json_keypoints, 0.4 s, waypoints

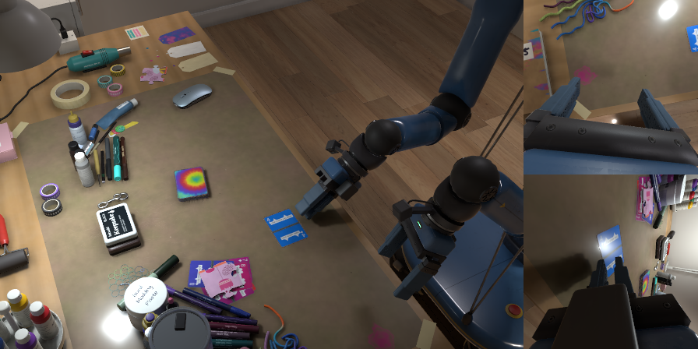R 664 -73 32, 79 -1 -62, 62 -1 79, 16. L 622 178 99, 50 -4 -86, -34 -93 -15, 94. Camera 1086 613 944, -30 -64 -71, -90 44 -1
{"right": {"points": [569.5, -71.9, 105.7, 652.8, -72.6, 17.4, 675.0, -72.9, 45.8]}, "left": {"points": [561.7, 183.1, 203.1, 602.3, 125.0, 90.7, 641.3, 230.8, 107.9]}}

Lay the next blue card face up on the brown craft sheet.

{"right": {"points": [597.4, -109.4, 134.3, 680.6, -110.1, 45.9, 702.8, -110.4, 74.2]}, "left": {"points": [562.4, 183.7, 203.1, 602.4, 125.0, 90.8, 642.0, 230.6, 107.7]}}
